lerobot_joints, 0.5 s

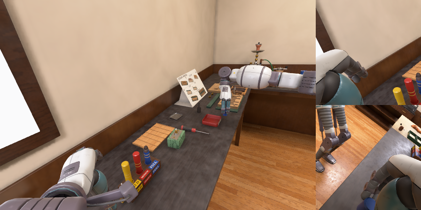R joints 54 74 -23 78 -69 102 79, 557 -636 110, -2 -1 -100, -19 98 -1, 19, tips 21 39 153, 34 78 154, 8 79 154. L joints 54 70 -23 130 63 -45 34, 646 228 265, 27 -37 -89, -86 32 -40, 119, tips 22 14 152, 30 -130 154, 6 -130 154. Torso joints 440. Base. Camera 327 346 592, 59 -70 -40, -79 -61 -10
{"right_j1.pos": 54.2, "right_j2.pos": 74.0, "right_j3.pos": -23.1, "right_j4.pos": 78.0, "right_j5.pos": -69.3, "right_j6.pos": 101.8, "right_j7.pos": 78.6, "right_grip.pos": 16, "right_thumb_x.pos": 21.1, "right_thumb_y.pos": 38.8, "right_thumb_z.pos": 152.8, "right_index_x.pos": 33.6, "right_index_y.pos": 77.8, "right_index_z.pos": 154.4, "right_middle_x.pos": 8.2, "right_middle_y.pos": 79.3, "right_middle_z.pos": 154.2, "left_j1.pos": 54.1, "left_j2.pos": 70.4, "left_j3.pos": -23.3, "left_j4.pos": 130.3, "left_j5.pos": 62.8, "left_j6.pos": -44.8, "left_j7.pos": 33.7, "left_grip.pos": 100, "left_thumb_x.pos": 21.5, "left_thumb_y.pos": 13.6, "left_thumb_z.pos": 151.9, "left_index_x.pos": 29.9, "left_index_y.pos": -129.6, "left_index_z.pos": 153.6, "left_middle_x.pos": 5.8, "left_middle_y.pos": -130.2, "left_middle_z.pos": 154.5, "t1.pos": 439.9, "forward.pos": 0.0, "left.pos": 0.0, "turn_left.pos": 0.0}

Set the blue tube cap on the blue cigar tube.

{"right_j1.pos": 57.1, "right_j2.pos": 71.5, "right_j3.pos": -23.1, "right_j4.pos": 90.5, "right_j5.pos": -69.0, "right_j6.pos": 93.5, "right_j7.pos": 100.0, "right_grip.pos": 4, "right_thumb_x.pos": 23.5, "right_thumb_y.pos": 59.0, "right_thumb_z.pos": 146.4, "right_index_x.pos": 31.8, "right_index_y.pos": 67.6, "right_index_z.pos": 151.1, "right_middle_x.pos": 8.0, "right_middle_y.pos": 69.5, "right_middle_z.pos": 150.3, "left_j1.pos": 54.2, "left_j2.pos": 70.4, "left_j3.pos": -23.3, "left_j4.pos": 130.3, "left_j5.pos": 62.9, "left_j6.pos": -44.8, "left_j7.pos": 33.7, "left_grip.pos": 100, "left_thumb_x.pos": 21.5, "left_thumb_y.pos": 13.6, "left_thumb_z.pos": 151.9, "left_index_x.pos": 29.9, "left_index_y.pos": -129.6, "left_index_z.pos": 153.6, "left_middle_x.pos": 5.8, "left_middle_y.pos": -130.2, "left_middle_z.pos": 154.5, "t1.pos": 439.8, "forward.pos": 0.0, "left.pos": 0.0, "turn_left.pos": 0.0}
